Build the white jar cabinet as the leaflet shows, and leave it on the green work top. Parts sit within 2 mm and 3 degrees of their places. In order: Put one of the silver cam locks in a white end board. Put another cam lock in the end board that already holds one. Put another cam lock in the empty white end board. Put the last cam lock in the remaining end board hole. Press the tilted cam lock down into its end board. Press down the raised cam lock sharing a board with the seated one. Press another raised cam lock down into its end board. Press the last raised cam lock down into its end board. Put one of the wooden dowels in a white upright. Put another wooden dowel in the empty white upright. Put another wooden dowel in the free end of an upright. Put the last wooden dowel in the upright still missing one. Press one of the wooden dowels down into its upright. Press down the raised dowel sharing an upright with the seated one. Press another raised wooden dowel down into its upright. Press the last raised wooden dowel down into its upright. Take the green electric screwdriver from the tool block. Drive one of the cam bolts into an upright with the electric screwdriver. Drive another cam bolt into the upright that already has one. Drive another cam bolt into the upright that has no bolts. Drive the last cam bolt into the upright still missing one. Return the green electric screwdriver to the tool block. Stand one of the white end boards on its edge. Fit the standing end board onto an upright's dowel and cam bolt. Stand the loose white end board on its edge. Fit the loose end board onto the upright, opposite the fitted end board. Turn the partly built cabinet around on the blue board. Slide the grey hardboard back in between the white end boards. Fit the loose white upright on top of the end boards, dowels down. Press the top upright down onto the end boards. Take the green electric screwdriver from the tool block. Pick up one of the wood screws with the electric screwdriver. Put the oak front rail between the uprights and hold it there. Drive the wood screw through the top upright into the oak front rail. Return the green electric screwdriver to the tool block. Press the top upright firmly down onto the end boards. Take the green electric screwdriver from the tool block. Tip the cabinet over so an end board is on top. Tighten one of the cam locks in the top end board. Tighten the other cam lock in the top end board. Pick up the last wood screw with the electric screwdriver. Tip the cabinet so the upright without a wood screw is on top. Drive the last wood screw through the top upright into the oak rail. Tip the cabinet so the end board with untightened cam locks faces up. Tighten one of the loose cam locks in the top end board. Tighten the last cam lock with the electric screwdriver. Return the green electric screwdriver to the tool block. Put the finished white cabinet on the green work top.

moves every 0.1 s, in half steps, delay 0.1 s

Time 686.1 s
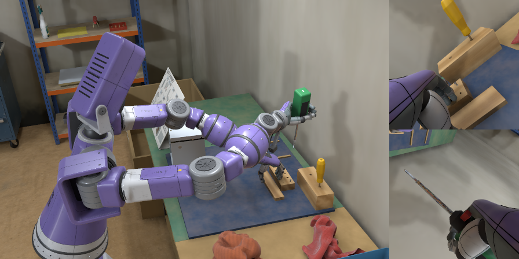C529 R593677584599506510489504599000t516545620i523553621m505548622r489545615e501674497 L566772626503599510403505478054t515488624i521419625m504419625r488419622e472693629

hold
hold
hold
hold
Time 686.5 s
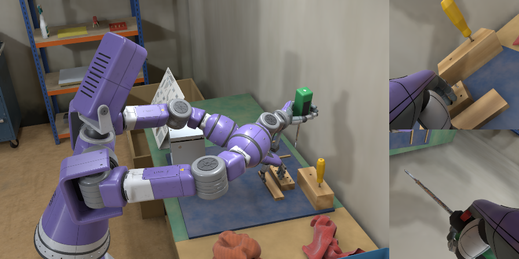C529 R593676584599506511489504599000t516545620i523553621m505548622r489545615e503674496 L566771626503599510403505478054t515488624i521419625m504419625r488419622e474693629

hold
hold
hold
L502502478498500499500
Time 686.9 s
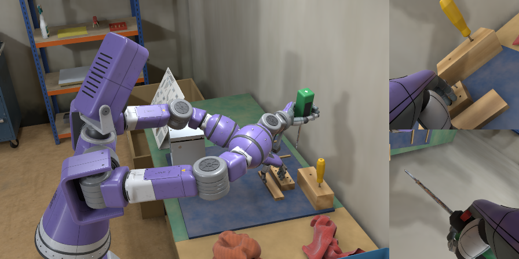C529 R594677584599506511489504599000t516545620i523553621m505548622r489545615e503675496 L566772626503599510403505478054t515488624i521419625m504419625r488419622e474693629

L507504457496500499500
L510504441493500499500
L507502441494500498500
L506504443494500498500
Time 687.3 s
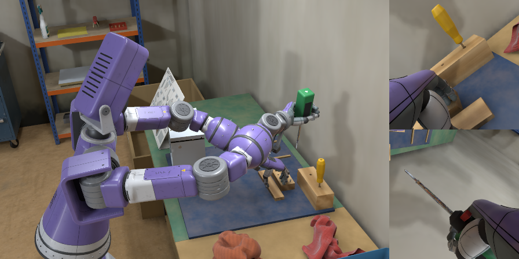C529 R594677584599506510489504599000t516545620i523553621m505548622r489545615e503675496 L568772617504600506403505478054t515488624i521419625m504419625r488419622e476694626

L507504451494500498500
R500500500 L506502471
hold
hold
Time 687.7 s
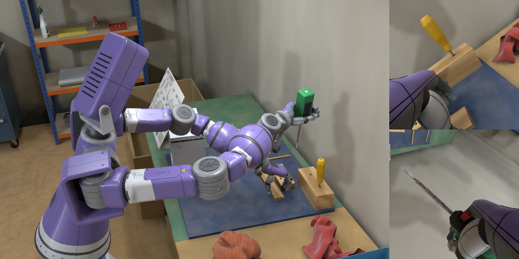C529 R594677583599506510489504599000t516545620i523553621m505548622r489545615e503675496 L569773608505600503403505477054t515488624i521419625m504419625r488419622e477695621

hold
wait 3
L500498500
hold
hold
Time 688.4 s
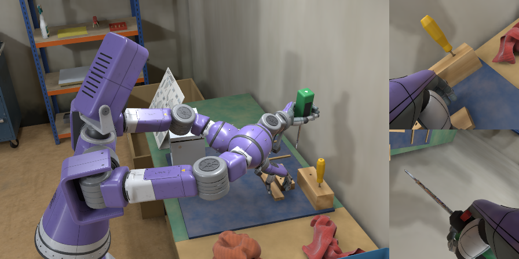C529 R594677584599506511489504599000t516545620i523553621m505548622r489545615e503675496 L569773609505600503403506478054t515488624i521419625m504419625r488419622e477695621

hold
L500514500
L500526500
L498532499
L500524500
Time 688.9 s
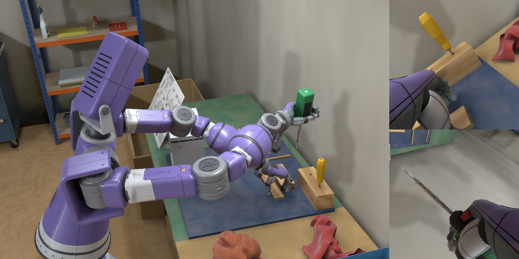C529 R594677584599506511489504599000t516545620i523553621m505548622r489545615e503675496 L569776609505600503403505477054t515488624i521419625m504419625r488419622e477697620

L500520500
L498518499
hold
L500504500
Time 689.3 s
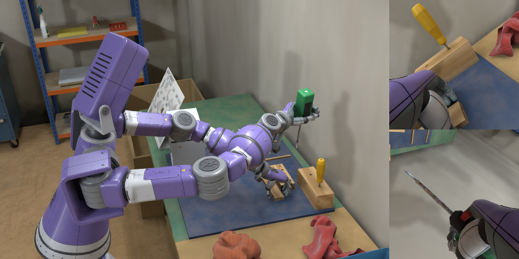C529 R594677584599506510489504599000t516545620i523553621m505548622r489545615e503675496 L569780608505600503403505478054t515488624i521419625m504419625r488419622e477701618

hold
Lt500495500i500505500m500505500r500505500
hold
Li500505500m500505500r500505500
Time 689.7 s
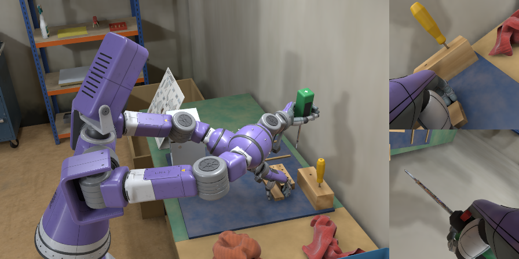C529 R594677584599506511489504599000t516545620i523553621m505548622r489545615e503675496 L569780608505600503403505478053t515488624i521420625m504420625r488419622e477701617

Lt500495500i500505500m500505500r500505500
Li500505500m500505500r500505500
Lt500496500i500505500m500505500r500506500
Lt500495500i500505500m500505500r500506500
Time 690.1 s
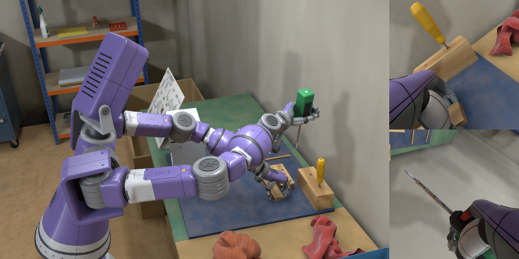C529 R594677584599506511489504599000t516545620i523553621m505548622r489545615e503675496 L569780608505600503403505478043t515484624i521426625m504426625r488425622e477701617

Lt500495500i500505500m500505500r500506500
Lt500499500i500505500m500506500r500500499
Lt501489498i500505499m500503499r500503499
Lt503468491i500515496m500508497r500505498
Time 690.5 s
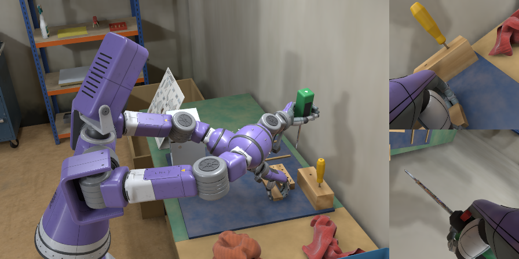C529 R594677584599506511489504599000t516545620i523553621m505548622r489545615e503675496 L569780608505600503403505478037t515483625i521431626m504431626r487431622e477701617

Lt505450479i499524490m501512494r500506498
Lt506447475i499528488m501515493r501507498
Lt506447474i499530487m501517493
Li500531487
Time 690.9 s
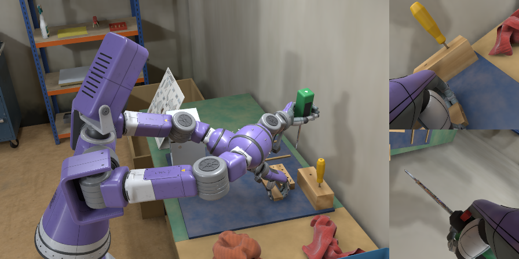C529 R594677584599506511489504599000t516545620i523553621m505548622r489545615e503675497 L569781608505600503403505478033t515480624i520432625m504431625r487431621e477701617

hold
hold
L495500491e503490503
L490500484e502486507
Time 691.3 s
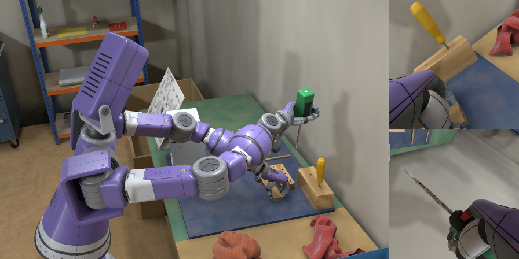C529 R594677584599506511489504599000t516545620i523553621m505548622r489545615e503675496 L569781608505600503403505478033t516480624i518431625m504432625r488432621e477701617

L487502479
L487500479
L486500476
L488500477t504448475e495504509
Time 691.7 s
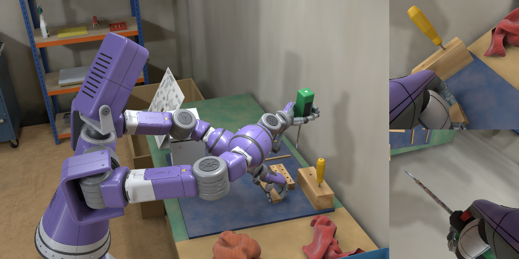C529 R594677584599506511489504599000t516545620i523553621m505548622r489545615e503675496 L567780605505600503403506478033t516479624i518431625m504432625r488432621e477699619

L488500480e496504507
L488500483t501459485i502524492m500513496r500505499
Rt505530483i497489495 L493500486t500485497i501509498m500504499r500502500
Lt500501500i499500500m500499500r500499500
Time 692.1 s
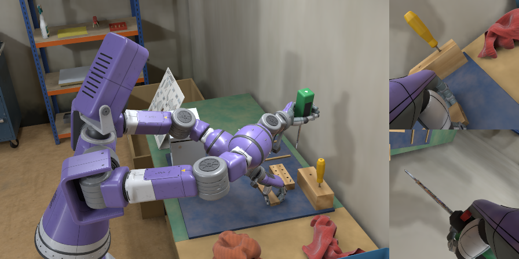C529 R594677584599506511489504599000t516545620i523553621m505548622r489545615e503675496 L565780601505600503403506478033t516480624i518431625m504432625r488432621e477699620

Li499499500r500499500
Ri499487494 Lt500501500i499498500m500498500r500498500
Lt501501500i499498500m500498500r500497500
Lt500505500i500494500m500494500r500494500
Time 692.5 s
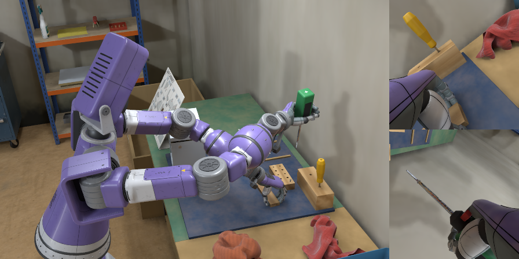C529 R594677584599506510489504599000t516545620i520553621m505548622r489544615e503675496 L564780599505600503403505478038t516482625i519429625m504430625r488431621e477699620

Lt500509499i501489500m500489500r500489500
Lt499510499i502489500r500490500
Li502495500
Lt499500500m500499500
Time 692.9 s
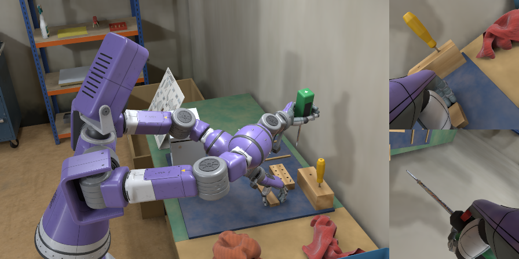C529 R594677584599506511489504599000t516545620i520553621m505548622r489544615e503675496 L564781600505600503403505478055t516490624i519419626m504420626r488421621e477699620

Lt499496501i501501500
hold
hold
L492498519500498500500t500497500
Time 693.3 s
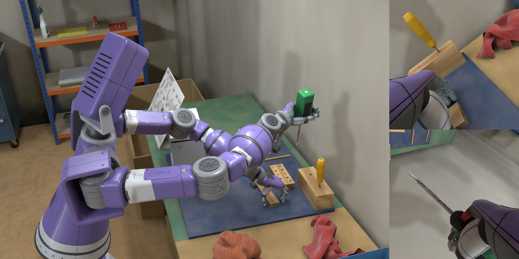C529 R594677584599506511489504599000t516545620i520553621m505548622r489544615e503675496 L564780599505600503403505478056t515490624i521418626m504419626r488418621e477699620

L485498540500496500500
L483496548498494499500t500499500
L484496547
L487498541500496500500
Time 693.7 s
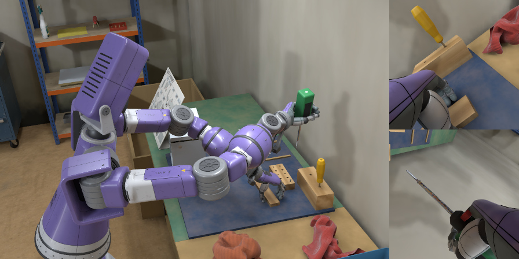C529 R594677584599506511489504599000t516545620i520553621m505548622r489544615e503675496 L562780606505600503403506475053t515487624i521418626m504419626r488418621e475698626

L488500534
L489502529500496500500
L489502529
L489504529e493494515
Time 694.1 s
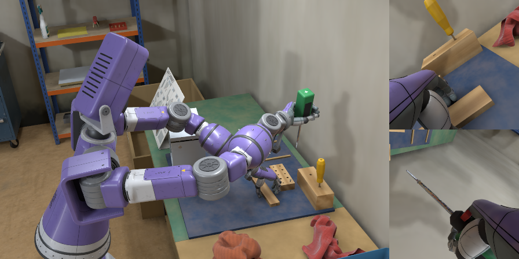C529 R594677584599506511489504599000t516545620i520553621m505548622r489544615e503675496 L559780614505600503404506473054t515487625i521418626m504419626r488418621e472697632

L490504528500498500500
L495502519
hold
L499502502
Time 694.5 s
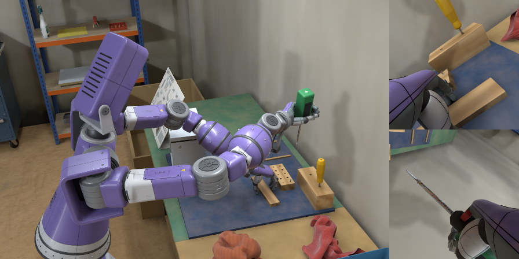C529 R594677584599506511489504599000t516545620i520553621m505548622r489544615e503675496 L557780619505600503404506471053t516487625i521418626m504419626r488418621e471696635

Lt499498500i500503500m500503500r500503500
Lt499495500i500505500m500505500r500505500
Lm500505500
Li500505500m500506500r500505500
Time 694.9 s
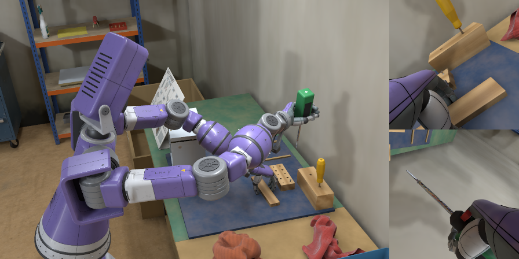C529 R594677584599506511489504599000t516545620i520553621m505548622r489544615e503675497 L557780619505600503404506471050t516487625i521421626m504421626r488421621e470696635

Lt499496500i500505500m500506500r500505500
Lt499496500i500505500m500502500r500505500
L500502500500500500500t500495500i500506500m500499500r500505500
Lt500495500i500506500r500505500
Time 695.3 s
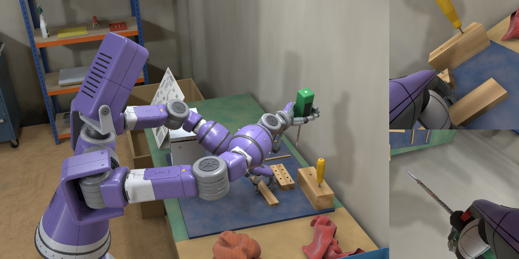C529 R594677584599506511489504599000t516545620i520553621m505548622r489544615e503675497 L557780619505600503404505471041t515483625i521428626m504427626r488427621e470696635

Lt500494500i500506500r500505500
Lt500489498i500505499m500504499r500505500
Lt502469491i500516495m501510497r500503499
Lt505451479i499526490m501515495r500506498
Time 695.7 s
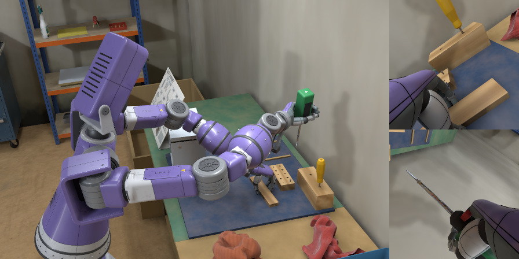C529 R594677584599506511489504599000t516545620i520553621m505548622r489544615e503675497 L557780619505600503404505471037t515482625i521431626m504427625r487431622e470696635

Rt504530483i500486493r500499500 Lt506448475i499530488m501514495r501508498
Lt506448474i499533486m500515495r501508498
Ri498489494 Lr501508498
Rt504530483i495497499r500498499 Lt504449474
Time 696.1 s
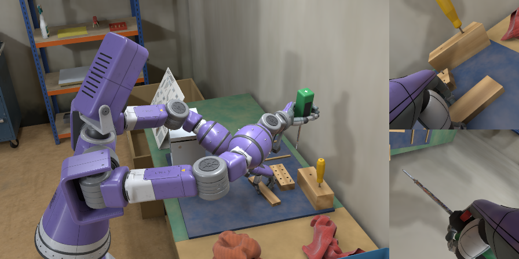C529 R594677584599506511489504599000t517544620i526551620m505548622r489545615e503675497 L557781619505600503404505471033t518478624i520430626m504431624r488432621e470696635

hold
Ri498489495 L498498499
Ri498486493 L497480497
L496458499
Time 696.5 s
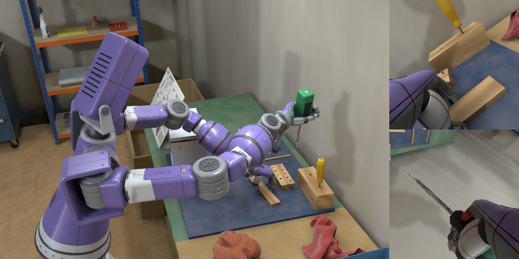C529 R594677584599506511489504599000t516545620i521554621m505548622r488545615e503675497 L557780619504600503404505471033t517479625i524431626m504431624r488432621e470696635

L494438498
Ri501484493m501489494 L490434497
L490440497e492458519
Ri502483492 L493452496e495464512
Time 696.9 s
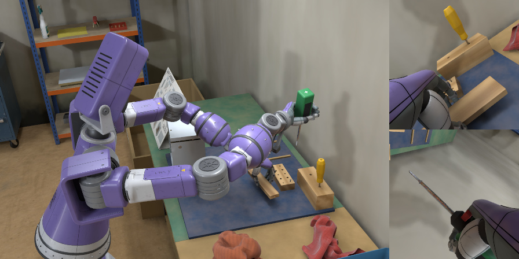C529 R594677584599506511489504599000t515545620i518554620m504548622r489544615e503675496 L556770618505600503404506471033t517479625i524431626m504431624r488432621e469689639

Ri503482491m502490495 L497472497
hold
Rt505530483i501484492
Ri500486494m502490495
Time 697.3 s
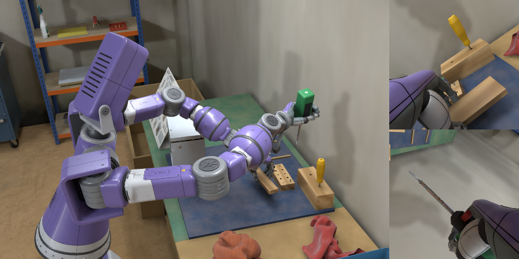C529 R594677584599506511489504599000t515545620i520553620m503547621r489544615e503675497 L555763618505600503404506471033t517479625i524431626m504431624r488432621e468685641

Ri499489495 L500498500 B499501500
Ri498492497 B492505501
Ri500487494 B479512501
B468519502
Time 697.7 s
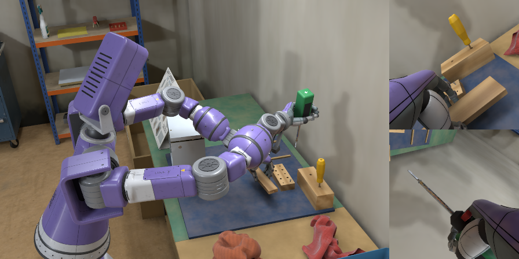C529 R593678584599507511489504599000t516545620i521553621m504547622r489544615e502674497 L554764619504600503404505471033t517479625i524431626m504431624r488432621e467685642

Ri498489495 B465522502
Ri497492497 B472518502
B486509501
Ri499488494
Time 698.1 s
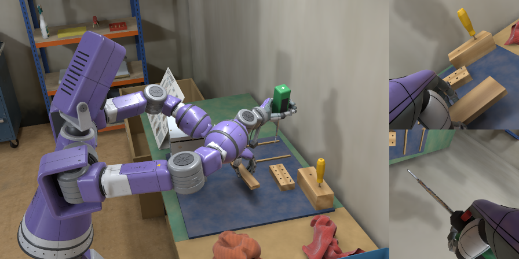C529 R575676592599505511488504599000t516545620i521553621m504547622r489544615e488674503 L537762626505600503405506470033t517479625i524431626m504431624r488432621e452685647

hold
hold
Ri497491496
Lt503448474i496534485r501508498
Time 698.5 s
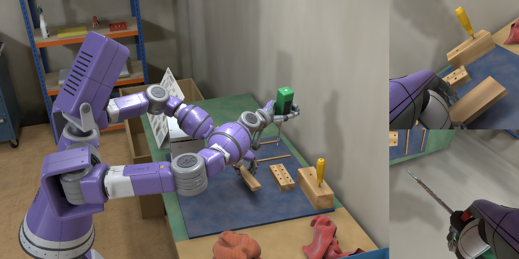C529 R578677590599506511489504599000t516545620i523552620m504547622r489544615e487675503 L539763625505600503405505471033t517479625i524431626m504431624r488432621e451685647

hold
Ri499487494
hold
hold
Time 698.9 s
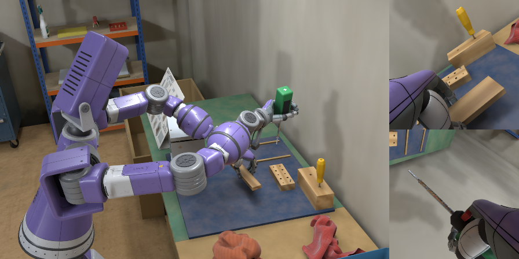C529 R578677591599506511489504599000t516545620i521554621m504547622r489544615e487675503 L538763625505600503405505471033t516479625i520431626m503431624r488432621e451685647

L490492499507506495500
L481484497514512493500
L474476497519518490500
L468474494524522487500
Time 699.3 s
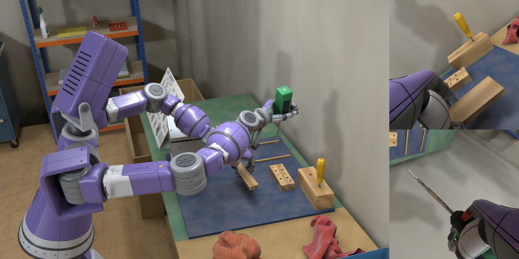C529 R578677591599506511489504599000t516545620i521553621m504547622r489544615e487675503 L537762625508599508404509475033t516479625i520431626m503431624r488432621e450683649

L465472494526524485500
L464472496526522485500
L466472497526522485500
L467472496526524488500e478484520
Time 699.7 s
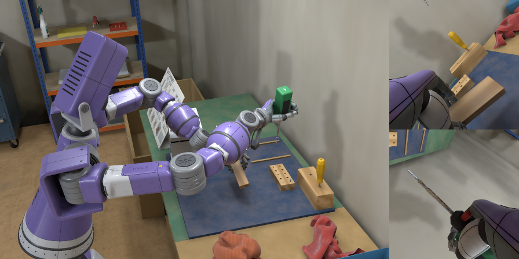C529 R577677591599506511489504599000t516545620i521553621m504547622r489544615e487675503 L529755624522594525403524496033t516479625i520431626m503431624r488432621e444681655

L467474496526524488500e478484520
L466474497526524485500
L463476498526522485500
R497492500 L466472497526522485500t502449474i500533486m502514496e466508529
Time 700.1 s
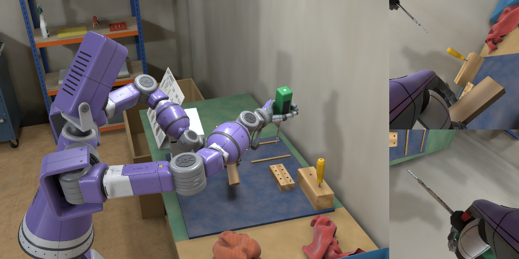C529 R578678591599506511489504599000t516545620i521553621m504547622r489544615e487675503 L523749624537585537407533518033t516479625i520431626m503431624r488432621e439678660

R491472505500498500500 L466474497526522488500e464510527
R477454515499496502500 L464474499526524488500
R448448534497490500500 L466470497526524485500
R423470551496484499500 L463478498526524485500e458514525
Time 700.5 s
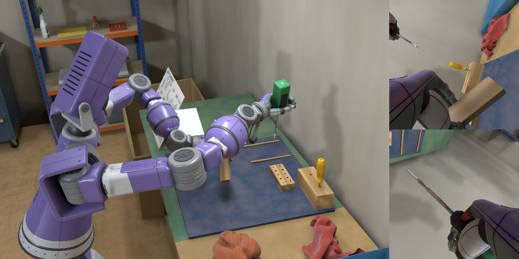C529 R574671593599506513486504599000t516545620i521553621m504547622r489544615e487670503 L516743624552573544416536540033t515479624i519431625m505431625r488432622e432679665

R411486559494480498500 L463482498526522485500e457516526
R409494562495478496500 L462486499526522485500e453520525
R406500562495478496500 L456494500527524486500e445526525
R405500564494480498500 L450502500527524486500e438530524
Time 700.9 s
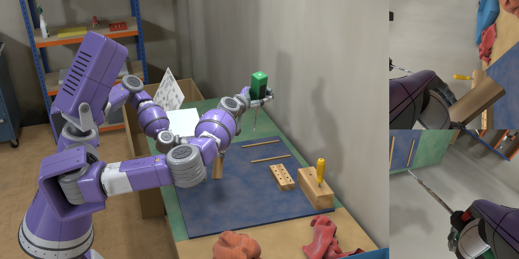C529 R556668606596504527472508596000t516545620i521553621m504547622r489544615e486667502 L509739623567557547428535560033t515479624i519431625m505431625r488432622e423682670

R408498563494480498500 L448512500524524487500e439532519
R405498566494478498500 L443520499526524485500
R408502563494478498500 L439528501526524485500e436530514
R409496562495480496500 L439526498526524485500e438524511
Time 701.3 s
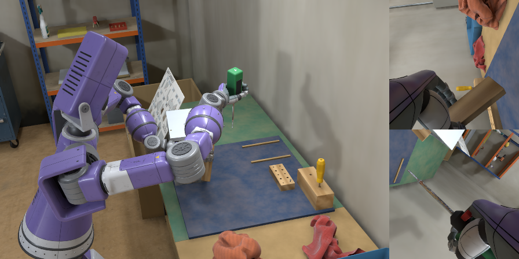C529 R536668620591503541459513590000t516545620i521553621m504547622r489544615e486666506 L498741623580541543443529577033t515479624i519431625m505431625r488432622e410689675

R406498562496480499500r501500500 L438530500526524485500e440518509
R409502562496480499500 L439532501526522485500e445516506
R408498563494478498500 L441530502526522485500e449510504
R408500563494478498500 L439532501526524485500
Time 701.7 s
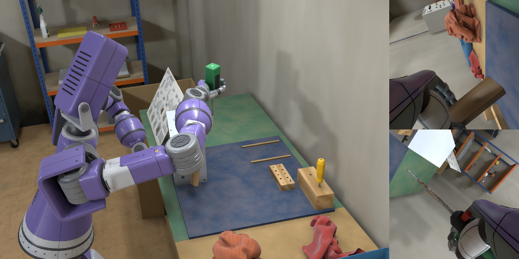C529 R519668632585502552448516584000t516545620i521553621m504547622r489545615e486664513 L487746623589526536458520589033t515479624i519431625m505431625r488432622e398693677

R408498563494478498500 L438530500526524485500
R408498563494478498500 L436530504526524485500
R408498563494478498500 L430528515526524485500e450496500
R408500563494480498500 L425528531524522487500e442488501
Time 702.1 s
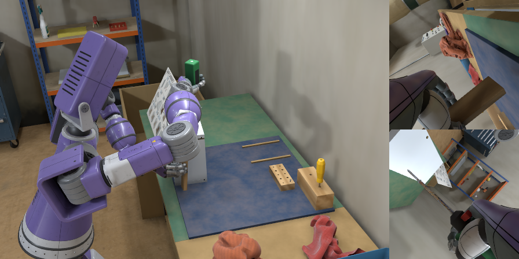C529 R497668647575503566435521573000t516545620i521553621m504547622r489545615e483660523 L473753623597509522477504597033t515479624i519431625m505431625r488432622e389693677

R408498563495480496500 L422522555521518491500
R410504560495480496500 L427512574514512493500
R421522554495482496500 L431506588507506495500
R436546542496484499500 L440502590
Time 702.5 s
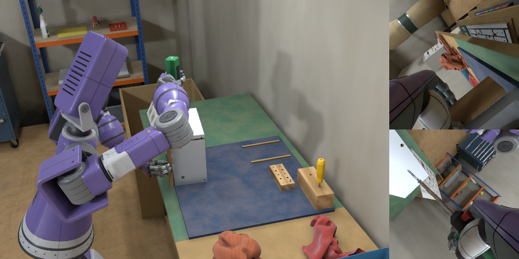C529 R477669661564503576426526562000t516545620i521553621m504547622r489545615e478656535 L456756636599501512488492599033t515479624i519430625m505431625r488432622e377689677

R464554524 L455500585m499514494r500509497
R484554510 L471498575
R496548502 L499498551
R500540500 L524498528
